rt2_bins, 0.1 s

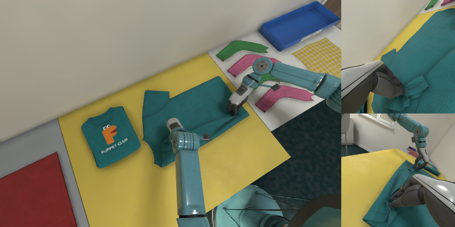R 552 -209 27, -28 10 -95, 24 97 3, 0, tips 15 38 127, 22 53 126, 3 50 127. L 663 67 28, -8 2 -100, -94 32 8, 0, tips 14 -38 125, 17 -51 125, 5 -48 125. Base. Camera 540 216 722, 28 -26 -92, -68 -73 0

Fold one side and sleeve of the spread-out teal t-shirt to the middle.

0 125 128 128 128 128 128 255 128 128 128 128 128 128 128 128 128 127 129 128 128 128 128 255 128 128 128 128 128 128 128 128 128 128 128 128
